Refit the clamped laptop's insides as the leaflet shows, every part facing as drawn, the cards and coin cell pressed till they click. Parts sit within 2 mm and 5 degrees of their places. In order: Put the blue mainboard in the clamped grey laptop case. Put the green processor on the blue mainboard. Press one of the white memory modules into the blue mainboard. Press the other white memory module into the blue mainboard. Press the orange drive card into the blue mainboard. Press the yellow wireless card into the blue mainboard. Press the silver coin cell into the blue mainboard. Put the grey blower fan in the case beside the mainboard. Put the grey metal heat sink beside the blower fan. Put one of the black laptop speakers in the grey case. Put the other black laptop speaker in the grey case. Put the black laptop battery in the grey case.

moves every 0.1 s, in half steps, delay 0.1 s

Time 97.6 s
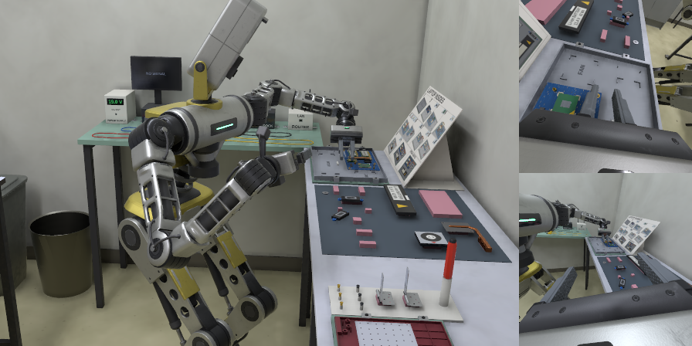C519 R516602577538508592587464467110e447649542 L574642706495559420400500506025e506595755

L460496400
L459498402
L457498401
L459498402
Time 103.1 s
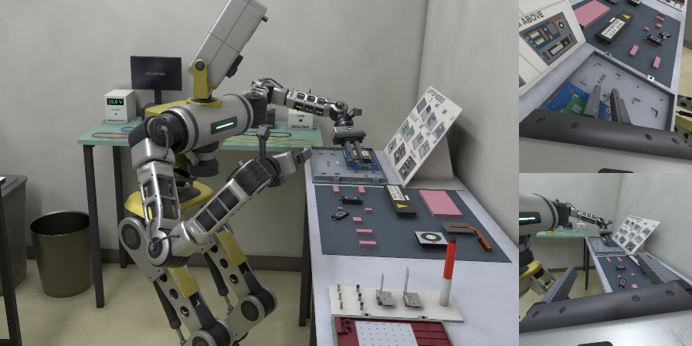C519 R516602577538508592587464467110e447648542 L585641706526560424405500468018e500594756

L548498577502484501500
L541502565500486500500
L534512551500490500500
L524520537500492500500
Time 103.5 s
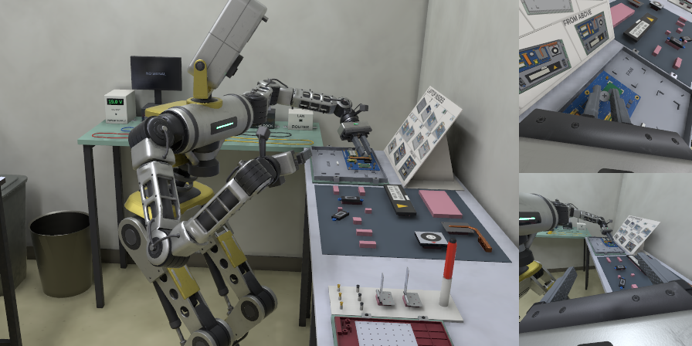C519 R516602577538508592587464467110e447648542 L595641722534560428409500458018e505595755

L513520520e511512498
L506518509e501510498
L501512503e498506499
L500506500
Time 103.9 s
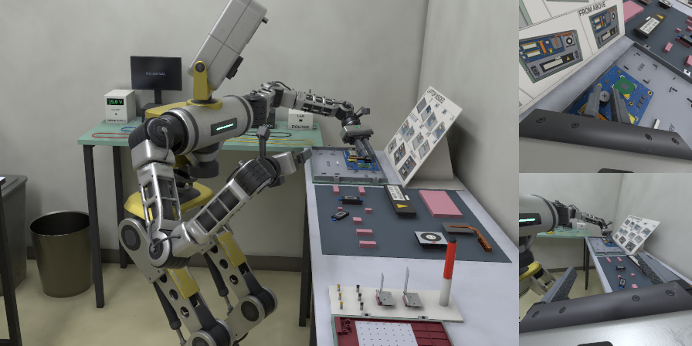C519 R516602577538508592587464467110e447649542 L598646726536560429411500455018e509597755

L500502500
hold
hold
L500502500502500501500
L500506500
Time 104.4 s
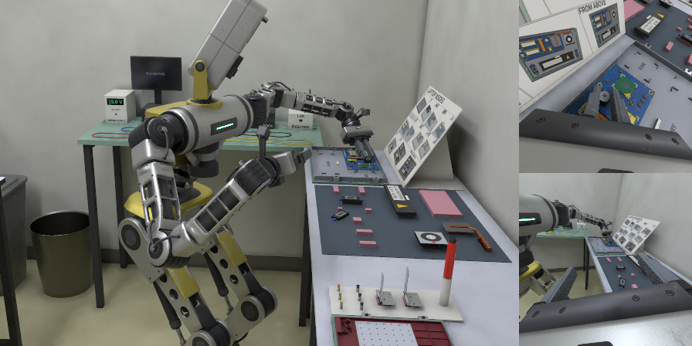C519 R516602577538508592587464467110e447649542 L598646726535560429411500455018e509597755

L500508500
L500506500
L500506500
L500506500
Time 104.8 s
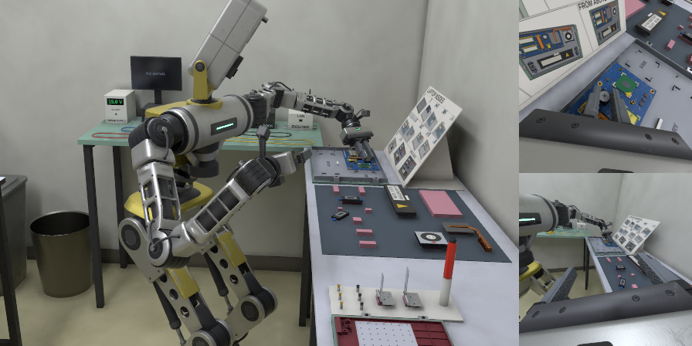C519 R516602577538508592587464467110e447649542 L598647726535561429411500455018e509597755

hold
hold
L500504500502500501504
hold
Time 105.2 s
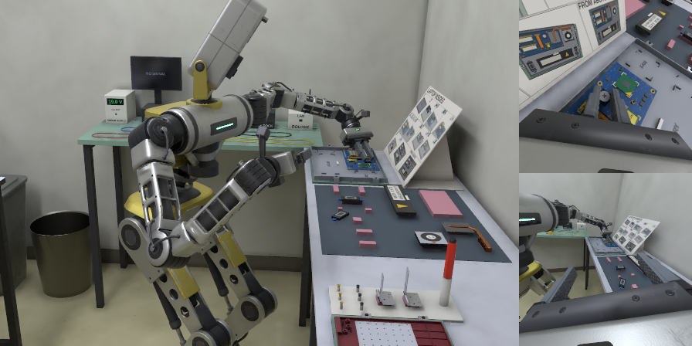C519 R516602577538508592587464467110e447649542 L598648726535561429411500455018e509597755

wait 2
L500498500
L500490500500500500500
L500486500
hold
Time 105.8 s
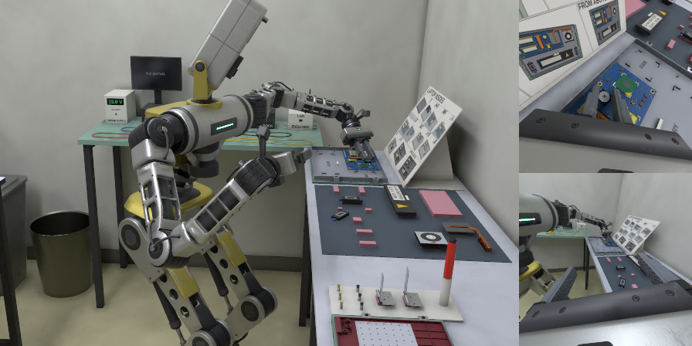C519 R516602577538508592587464467110e447649542 L598647725535561429411500455022e509597755

hold
hold
L500500500498500499484
hold
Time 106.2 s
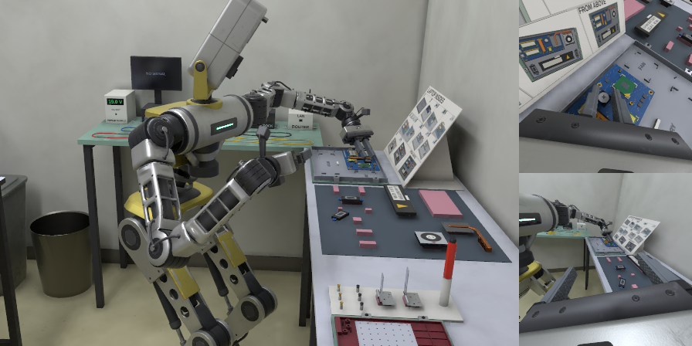C519 R516602577538508592587464467110e447649542 L598646725535561429411500455022e509597755

hold
hold
L500502500
L500508500
L500512500
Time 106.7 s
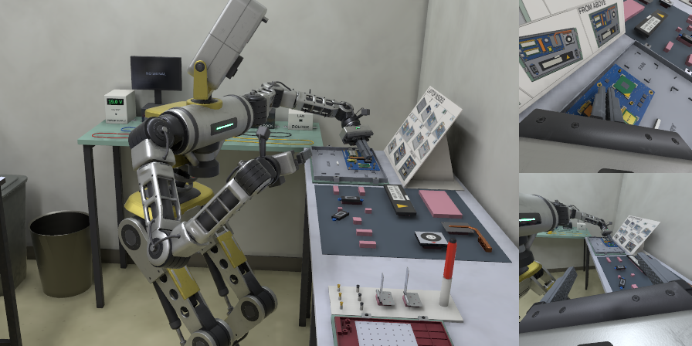C519 R516602577538508592587464467110e447649542 L598646726536560429411500455003e509597755

L501516498
L501520498
L501528498
L500534500
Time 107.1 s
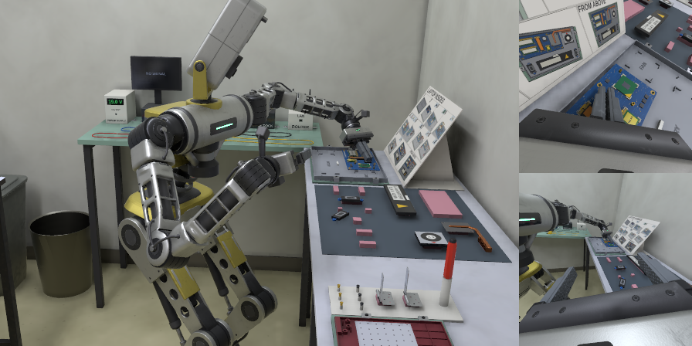C519 R516602577538508592587464467110e447649542 L598647725536559428411500455003e509598755

L499540502
L498544503
hold
L493544507509500508500
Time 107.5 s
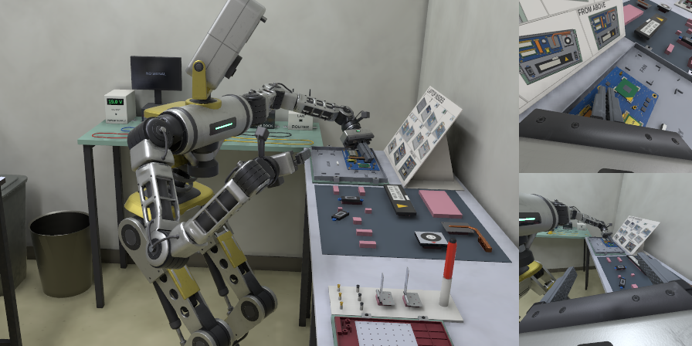C519 R515602577538508592587464467110e447649542 L599648724538556426411501455002e510598754

L493544510
L493538510
L492526512
L492516512
L491506513
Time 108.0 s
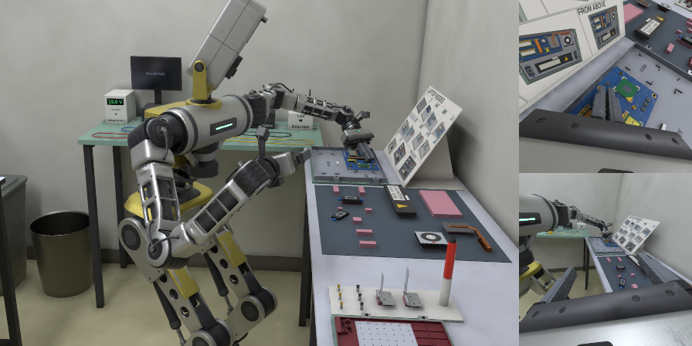C519 R516602577538508592587464467110e447649542 L599648724537557427411501455003e510598754

L492502512
L495502508
hold
hold
